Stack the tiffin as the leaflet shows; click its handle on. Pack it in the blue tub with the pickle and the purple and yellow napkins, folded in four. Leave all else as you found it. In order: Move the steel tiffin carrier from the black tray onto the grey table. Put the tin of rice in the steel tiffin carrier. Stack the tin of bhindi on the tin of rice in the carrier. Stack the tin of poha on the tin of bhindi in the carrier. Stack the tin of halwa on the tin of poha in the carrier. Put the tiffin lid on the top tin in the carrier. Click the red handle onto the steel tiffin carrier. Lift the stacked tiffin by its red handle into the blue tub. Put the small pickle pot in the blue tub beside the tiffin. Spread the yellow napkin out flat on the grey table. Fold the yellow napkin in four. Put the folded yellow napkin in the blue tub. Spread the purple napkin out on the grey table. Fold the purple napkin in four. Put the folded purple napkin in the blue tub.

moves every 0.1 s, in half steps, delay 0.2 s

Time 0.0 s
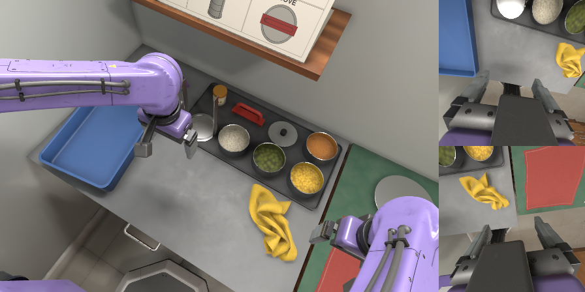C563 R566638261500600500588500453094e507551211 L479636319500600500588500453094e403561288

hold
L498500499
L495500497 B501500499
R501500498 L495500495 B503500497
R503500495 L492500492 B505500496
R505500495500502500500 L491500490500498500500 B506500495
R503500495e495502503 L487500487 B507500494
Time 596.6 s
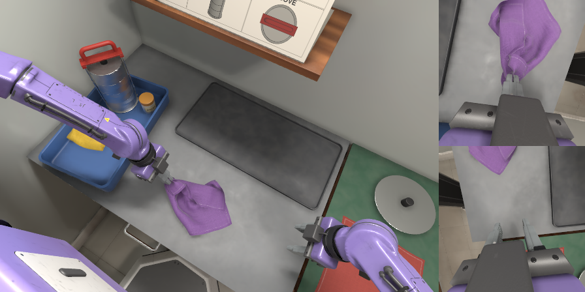C563 R555670270469594516548500588046e587586185 L469688315533593484457500410002e389581333

L482522510501500504500
R498502500 L491512506
L497506503
hold
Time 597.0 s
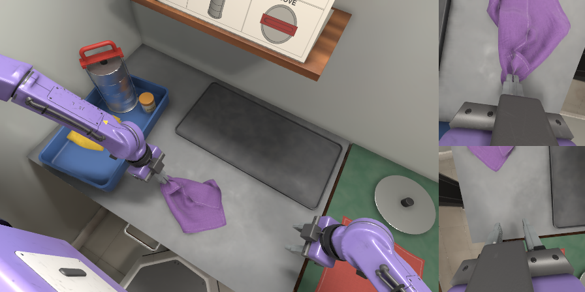C563 R555671271469594516548500588046e587586186 L466693317531594486457500410002e389583333

hold
hold
L500500500500500500536
hold
hold
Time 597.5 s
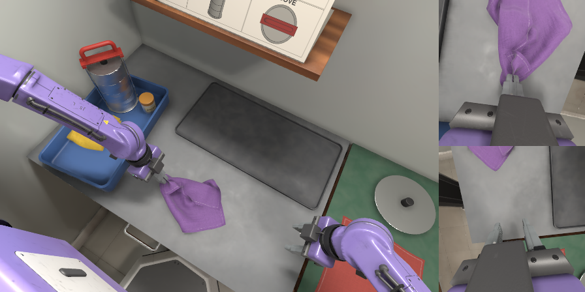C563 R555671271469594516548500588046e587586186 L465694317531594486457500410002e389583333

L500498500
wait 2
L498494500
L498488500500498500500
L496478501500494502500
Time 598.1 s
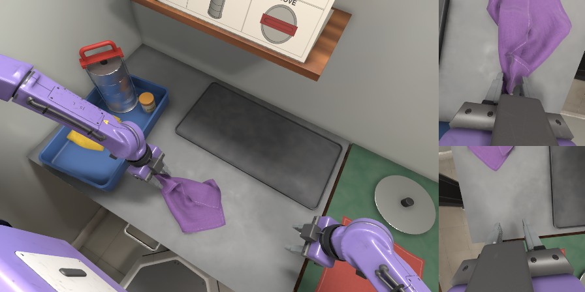C563 R555671271469594516548500588046e587586186 L465694317531594486457500410038e389583333

L495464503503490505500
L493452504504486507500e473478490
L493444506504484507500e472476488
L499448502502480508500e479480491
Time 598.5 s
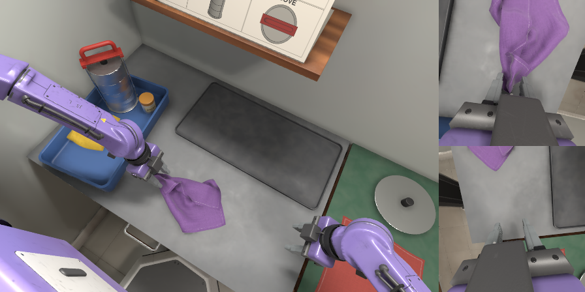C563 R555671271469594516548500588046e587586186 L465691318530594487460500409038e387581332

L506458499502474510500e498480499
L517470494500466510500e518488506
L527482492500460510500
L532490488498456509500
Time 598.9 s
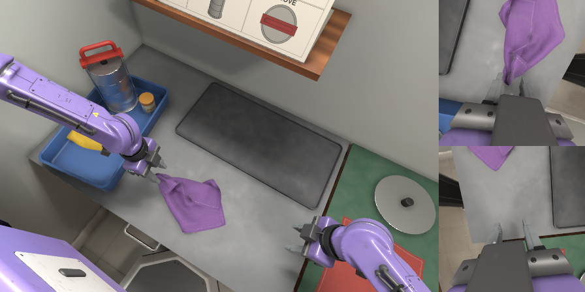C563 R555671271469594516548500588046e587586186 L464683318528596491468500405038e384578331

L536496487498454509500
L536496485498454509500
L536496487500454508500
L536496487500454508500
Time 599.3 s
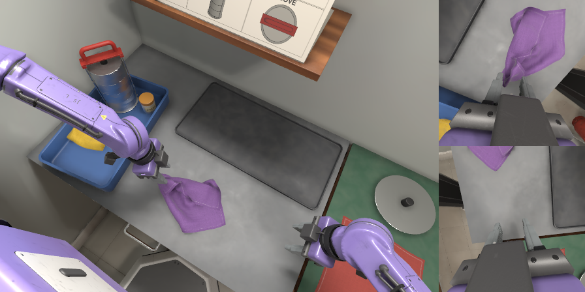C563 R555671271469594516548500588046e587586186 L469680317523597497494498400038e390576333

L536496485500454508500
L536496485498454509500e562500508
L535496483498454509500e559500506
L536496485498452509500
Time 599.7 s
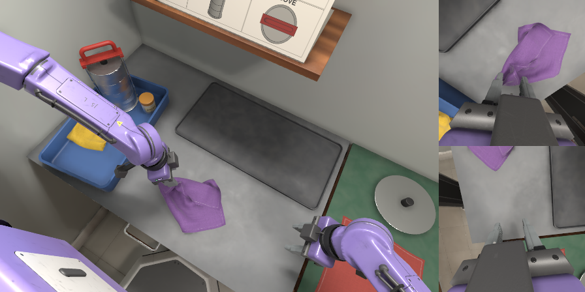C563 R555671271469594516548500588046e587586186 L475679315518598502520498402038e401575335

L536496485500452508500
L536498485498452507500
L536500485498454507500
L536504485497454505500e556508495
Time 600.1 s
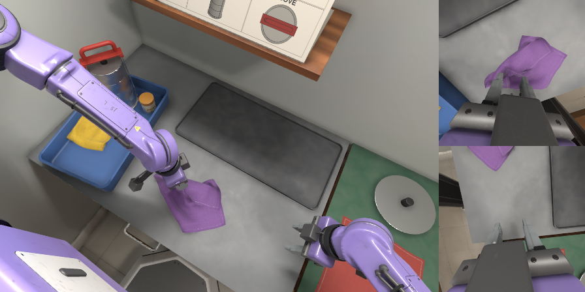C563 R555671271469594516548500588046e587586186 L481678312512599505546499411038e412575336

L536508485495454505500
L536512485495454503500
L538512485495454503500
L538514485495454503500
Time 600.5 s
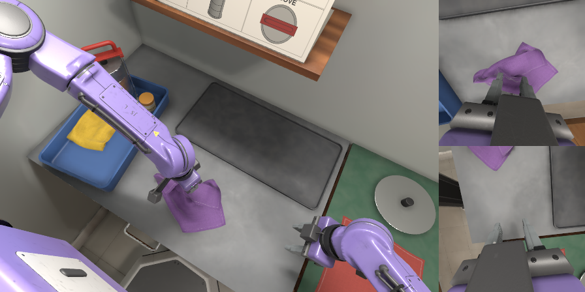C563 R555671271469594516548500588046e587586186 L487679310507600506568500426038e421575336

L538514485495452503500e543512492
L538514485495452503500e543520490
L538514487494454501500
L536514487494454501500
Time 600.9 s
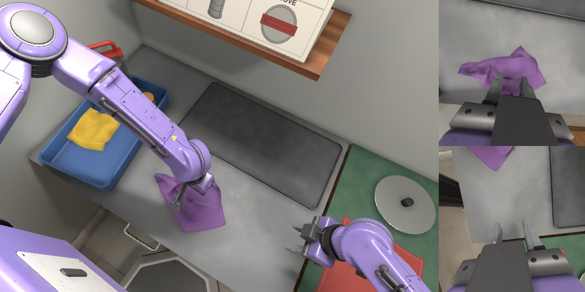C563 R555671271469594516548500588046e587586186 L493681307503600504585499447038e430577334

L536514487496456501500
L532510488497462503500
L524508490497470503500
L515504492498480500500
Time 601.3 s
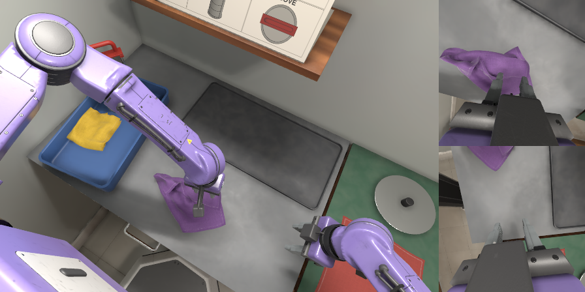C563 R555671271469594516548500588046e587586186 L499684305501600502596499472038e437579332

L507502496
hold
hold
hold
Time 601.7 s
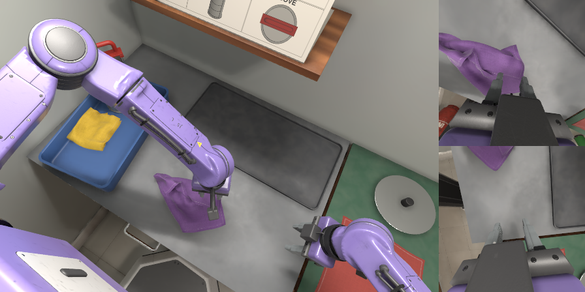C563 R555671271469594516548500588046e587586186 L502685304500600500599500485038e441580331

L500504500500502500500
L500508498
L499516496500504500500
L501522496500504500500e504522499
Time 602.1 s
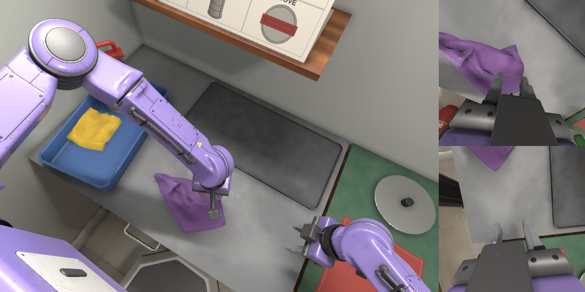C563 R555671271469594516548500588046e587586186 L503685304500600500599500486038e441580331

L501528494500506500500
L502534493498506500500
L502536491498508500500
L502536491500508500500
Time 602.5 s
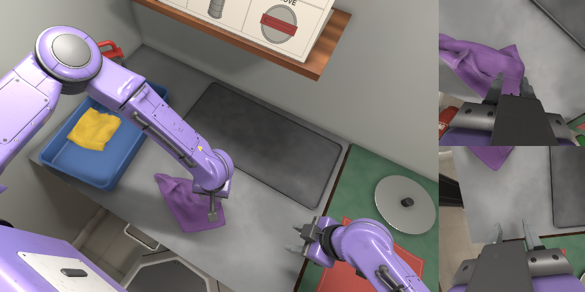C563 R555671271469594516548500588046e587587186 L503689303500600500599500483038e441583330

L500534492500508500500
L500530492500506500500
L501524494
L499516496500502500500
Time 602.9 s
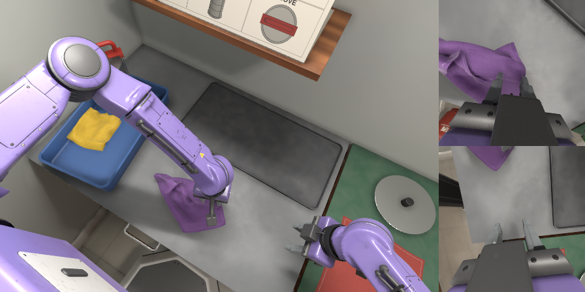C563 R555671271469594516548500588046e587587186 L503695301500600500598500479038e443587329

L500508500
hold
hold
hold
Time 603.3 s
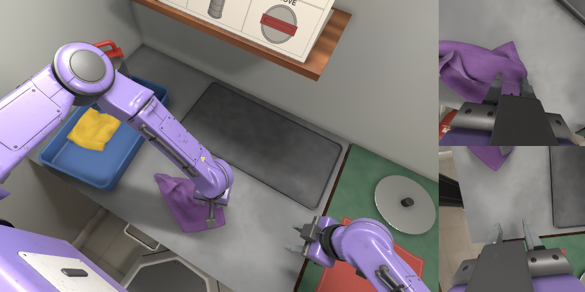C563 R555671271469594516548500588046e587587186 L503697301500600500597500478038e445589329

L500502500
L500504500
L500506500
L500506498
L500506498
L500506498
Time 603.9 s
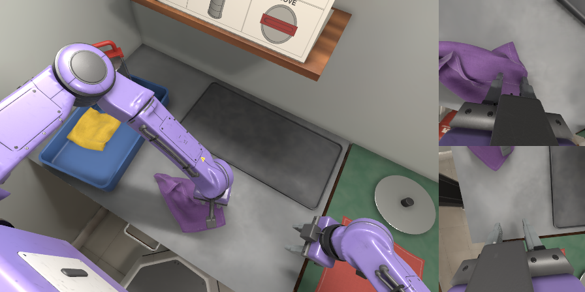C563 R555671271469594516548500588046e587587186 L503698301500600500597500478038e445589328

L498506500500502500493
L498506500
L496506501500500500493
L494506501
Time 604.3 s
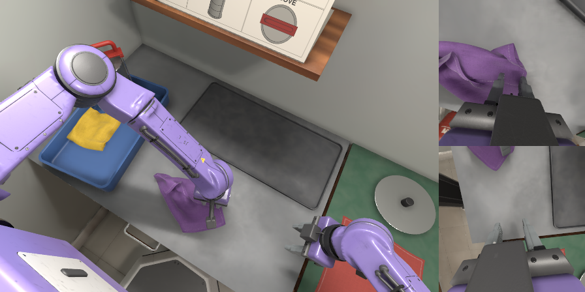C563 R555671271469594516548500588046e587587186 L503699301500600500597500477032e445590328

L494506501500500500493
L492506502
L494506501500500502493
L492506502
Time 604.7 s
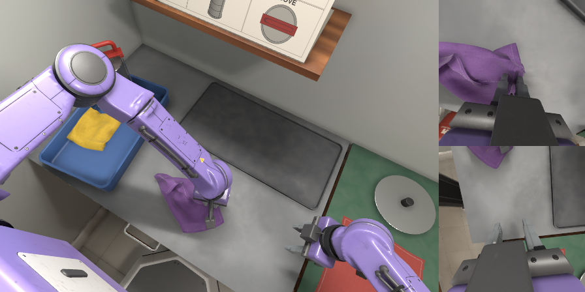C563 R555671270469594516548500588046e587587186 L503699301500600500597499477020e445590329

L494506501500500502495
L492504502
L493506504500500500497
hold
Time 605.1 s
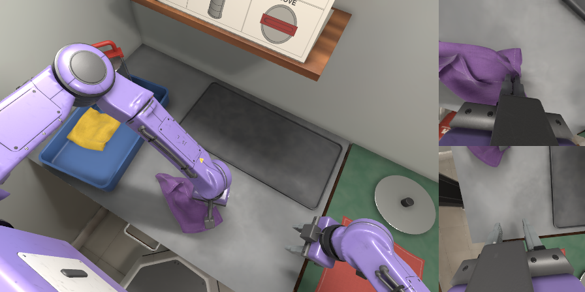C563 R555671270469594516548500588046e587587186 L502699301500600500597500477007e445589329

L495506503
L494504501
L492506502500500502497
hold
